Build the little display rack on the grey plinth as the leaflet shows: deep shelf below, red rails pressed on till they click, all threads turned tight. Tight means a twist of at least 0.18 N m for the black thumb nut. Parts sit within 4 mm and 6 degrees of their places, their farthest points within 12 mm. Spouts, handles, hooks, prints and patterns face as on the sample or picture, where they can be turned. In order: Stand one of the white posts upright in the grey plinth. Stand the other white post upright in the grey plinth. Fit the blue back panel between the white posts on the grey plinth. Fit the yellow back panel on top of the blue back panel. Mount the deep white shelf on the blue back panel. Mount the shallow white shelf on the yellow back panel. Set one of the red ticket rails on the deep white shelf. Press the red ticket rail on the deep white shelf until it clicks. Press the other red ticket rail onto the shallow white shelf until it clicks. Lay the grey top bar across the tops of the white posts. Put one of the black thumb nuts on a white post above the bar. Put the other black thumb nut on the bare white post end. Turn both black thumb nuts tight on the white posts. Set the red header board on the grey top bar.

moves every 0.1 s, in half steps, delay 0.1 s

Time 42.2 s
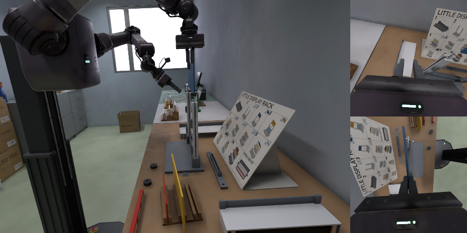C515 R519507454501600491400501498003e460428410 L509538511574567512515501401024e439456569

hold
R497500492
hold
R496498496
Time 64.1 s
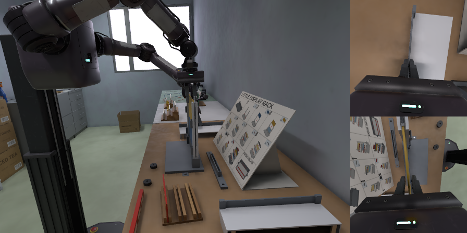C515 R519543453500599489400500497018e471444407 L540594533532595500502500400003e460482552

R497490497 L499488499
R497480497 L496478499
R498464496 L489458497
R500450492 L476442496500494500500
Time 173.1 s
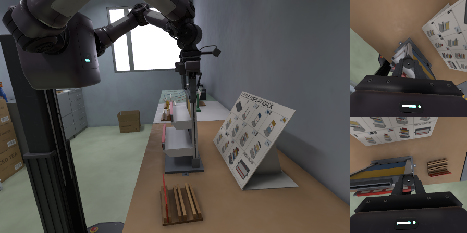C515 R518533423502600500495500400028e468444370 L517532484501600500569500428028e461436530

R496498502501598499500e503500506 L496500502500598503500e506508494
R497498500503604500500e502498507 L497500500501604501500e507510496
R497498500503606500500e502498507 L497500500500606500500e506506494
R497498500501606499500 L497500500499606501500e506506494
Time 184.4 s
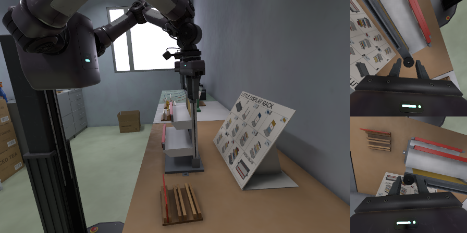C515 R518532423502600500467501594039e467443371 L517531484501600500418501557039e460434529

R490450493500498500500e483464506 L496456507500498500500
R483454481500494500500e479464496 L495450523500496500500
R472470460499484501483e475476474 L496454551500488500500
R459494436497470503500e472490454 L495466581500474500500
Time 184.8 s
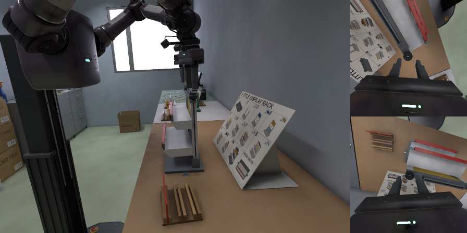C515 R517523422502600500466501594039e463436370 L517524485501600500417501556039e457429530

R453518422497458506500e472502446 L496480603500464500500
R453542416496450507500e473510447 L496492612499460501500
R454560418493446507500 L497504610500462500500
R458572422494446506500 L500510602500466500500
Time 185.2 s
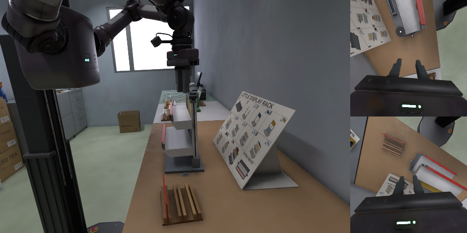C515 R509524408499600498443501582023e456435357 L517517504501600500407501537039e450429542

R464580427494446506500e495538462 L498512581500476500500
R467584430493446504500e501546467 L497510552
R469588434492444503500e502556466 L498506526
R470592439492444503500e502566466
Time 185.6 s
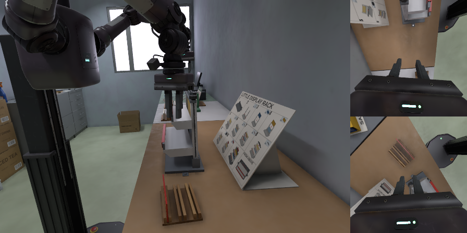C515 R500543389496600492412500547022e453443348 L517520525501600499401501516039e446432550

R469594443493446502500e496576463
R470594447492446500500e491582463
R473592455492454500500e491580472
R481588468494468500500e491572480
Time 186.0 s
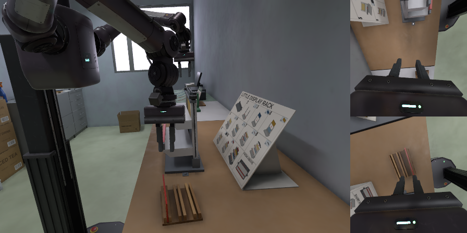C515 R493565376499599485400500506022e451459339 L517520526501600500401501516039e446432550

R488572480499482499500e496550490
R494546492499492499500e501530499
R497524500e507522504
Re504512504
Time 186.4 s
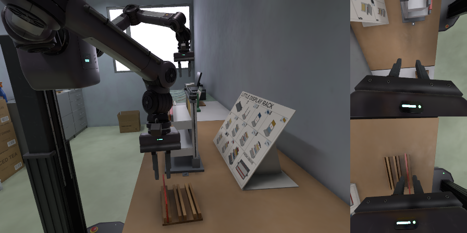C515 R491581371502598483401500489022e450471336 L517520526501600500401501516039e446432550

hold
hold
R497498500
R497502500
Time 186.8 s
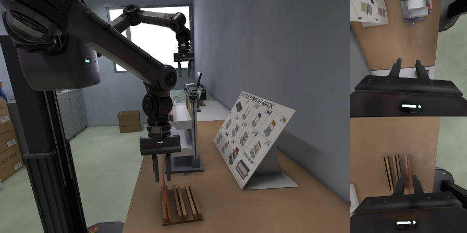C515 R491582371502598482401500489022e450472336 L517520526501600500401501516039e446432550

R499508499
R501516499
R501526499501498501500e504524504
R501532499e504530504
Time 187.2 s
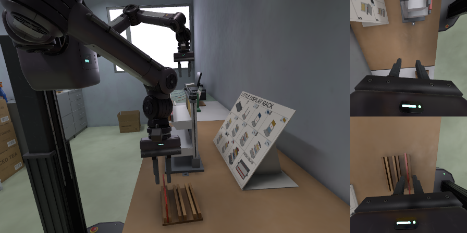C515 R491584371502598482401500490022e450473336 L517520526501600500401501516039e446432550

R499536499e509524508
R499530501e512516511
R499520501e510512510
R499510501e507506507
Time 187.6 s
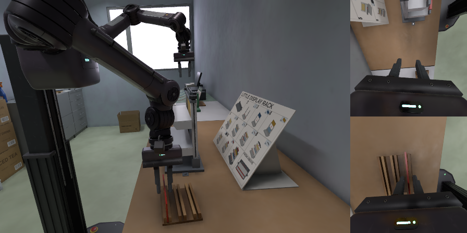C515 R491592370501599483401499489022e451479337 L517520526501600500401501516039e446432550

R497502500e504502504
Re504500504
hold
R497498500501500499478
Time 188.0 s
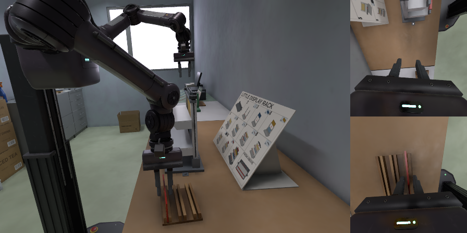C515 R491593370501599483401499489022e452479338 L517520526501600500401501516039e446432550

hold
hold
hold
hold
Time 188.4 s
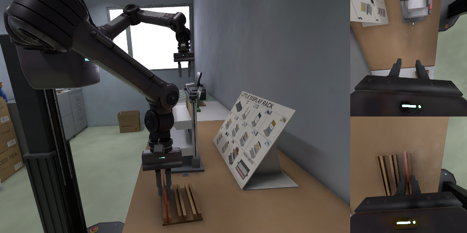C515 R491593370502599484401500489006e451479337 L517520526501600500401501516039e446432550

hold
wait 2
R499490501
R499478501
R497456500
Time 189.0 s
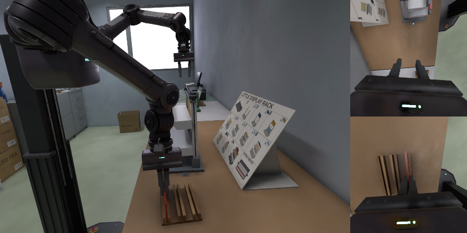C515 R491593370502599484401500489003e451479337 L517520526501600500401501516039e446432550

R497436503
R495412511
R493394521e494458497
R494388533e506450508
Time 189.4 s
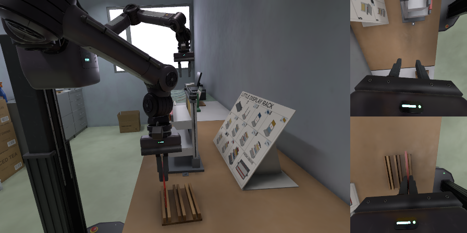C515 R491579372502599484401501489003e447474334 L517520526501600500401501516039e446432550

R494392544e518434522
R494394552499502501500e525414535
R499398559e527400547
R502404565500504500500e523402557
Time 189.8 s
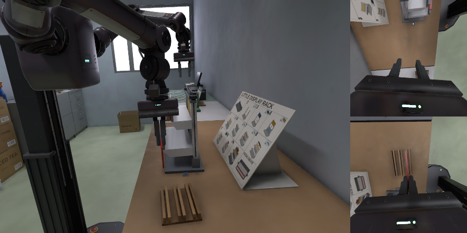C515 R490555381502599484401501489003e449459337 L517520526501600500401501516039e446432550

R506406569e519412562
R509410575500504500500e516416570 L496498502
R513416579501504501500e513422579
R519422582501504501500e509428586
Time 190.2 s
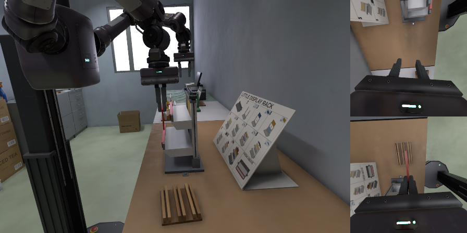C515 R492534396502599483400501492003e452438350 L517520526501600500401501516039e446432550

R525426584501504499500e511442587
R529430588501504499500e511454590
R533436590501504499500e508460599
R538444591501504499500e511472602
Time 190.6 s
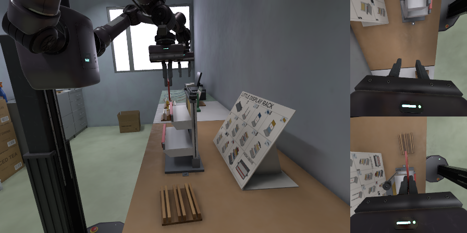C515 R497519412502599484400501495003e454424369 L517520526501600500401501516039e446432550

R539450592e508480610
R543458594500502500500e506490619
R548468592501504499500e509508619
R546490582e514526607
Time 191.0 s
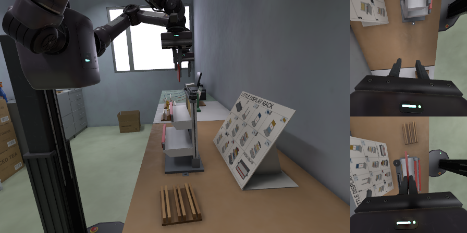C515 R506507433501599484400501498003e455419393 L517520527501600500401501516039e446432550

R538510567
R528534543
R516552521
R506548506
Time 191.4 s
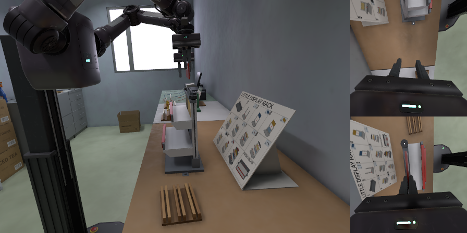C515 R516508452501599484400501499003e458425412 L517520527501600499401501516039e446432550

R499534499
R494516497
R496504499
hold
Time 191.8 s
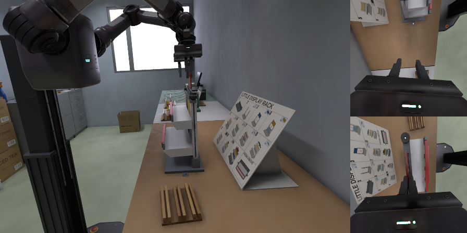C515 R518516453502599484400502499003e461429412 L517520526501600500401501516039e445432550

hold
hold
hold
R496498493
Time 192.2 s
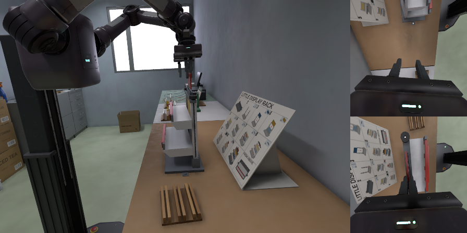C515 R518516454502599484400502499003e461429412 L517520527501600499401501516039e445432550

R496500490
hold
hold
hold
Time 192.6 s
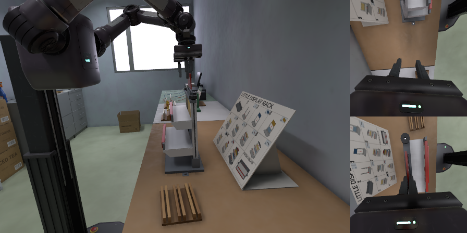C515 R518517453502599484400502499003e461429411 L517520527501600500401501516039e445432550

R496500499
R496504499499500499500
R496508499
R497508500
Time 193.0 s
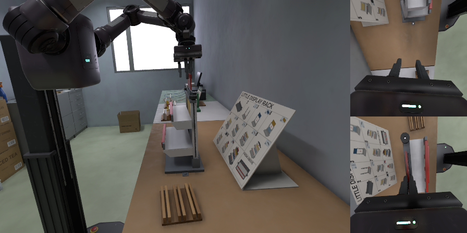C515 R517517453502599484400502499003e461429412 L517520527501600500401501516039e445432550

R497508500500498500500
R496510499
R496510499
R497510497
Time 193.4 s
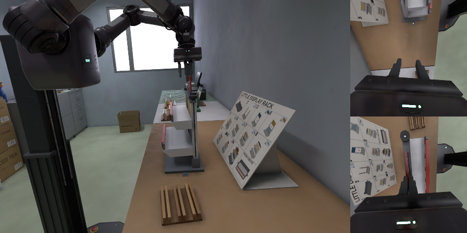C515 R517520454502599483400502498003e462431412 L517520527501600500401501516039e445432550

R497510497
R497510497
R497510497499500499500
R497510497
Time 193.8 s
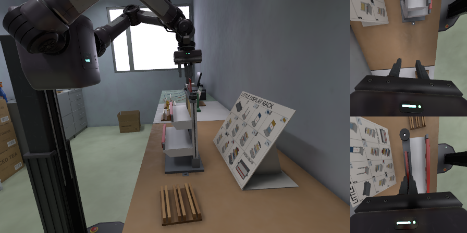C515 R518522454502599483400502498003e463432412 L517520527501600500401501516039e445432550

R497508497500500500500
R496508496
R497508497
hold
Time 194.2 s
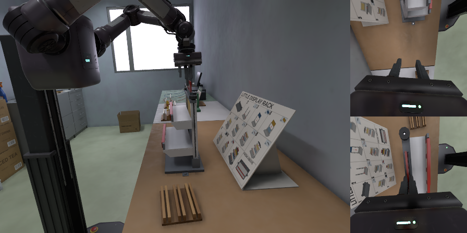C515 R517524454503599483400502498003e464433412 L517520527501600500401501516039e445432550

R497504497
hold
hold
R497498497500500500500
hold
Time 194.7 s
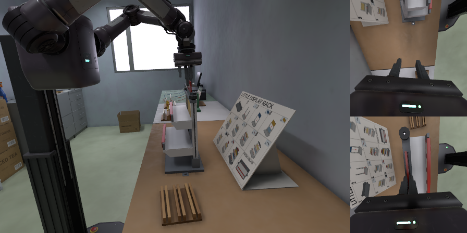C515 R518524454502599483400502498003e464433412 L517520527501600500401501516039e446432550

hold
hold
R497500497500500500517
L497498497
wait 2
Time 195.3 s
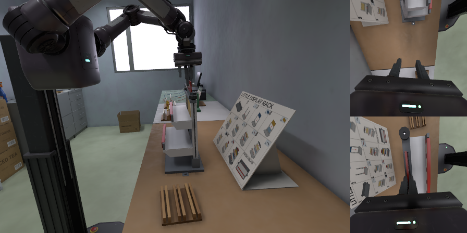C515 R518524454502599483400502498003e464433412 L517520527501600500401501516039e445432550

hold
hold
hold
R496490496
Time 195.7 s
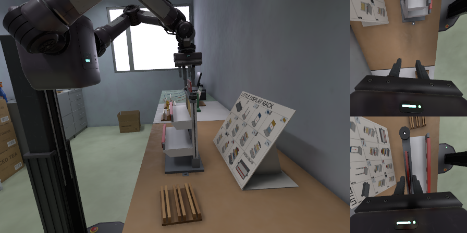C515 R518524454502599483400502498020e464433412 L517520527501600500401501516039e446432550

R494480494
R495466485
R496452472
R499448452
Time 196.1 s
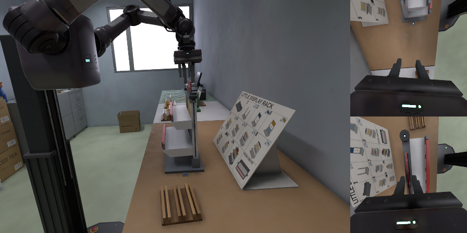C515 R517520453502599483400502498020e463431411 L517520527501600500401501516039e445432550

R500450434
R498458424
R498468426
R499478443
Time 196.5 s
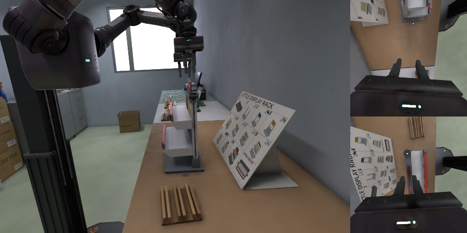C515 R518510440502599483400502498020e459424401 L517520527501600500401501516039e446432550

R499486463e491490492
R498492482e494494503
Re502502507
hold
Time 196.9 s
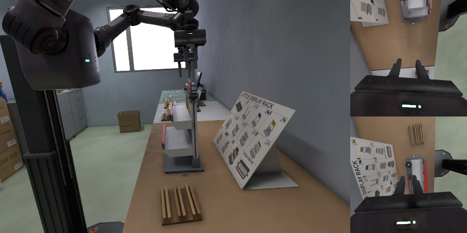C515 R518506431502599483400502498020e457421396 L517520526501600500401501516039e446432550

hold
hold
hold
hold
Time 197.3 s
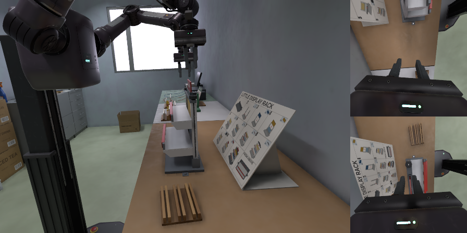C515 R518506431502599483400502498020e457421396 L517520527501600500401501516039e445432550

hold
hold
hold
hold
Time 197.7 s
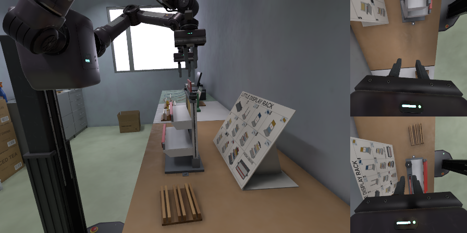C515 R518506431502599483400502498020e457421396 L517520527501600500401501516039e445432550

hold
hold
hold
hold
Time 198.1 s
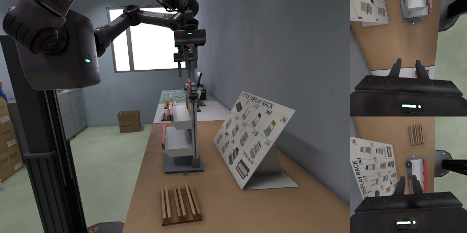C515 R518506431502599483400502498020e457421396 L517520527501600500401501516039e445432550

done
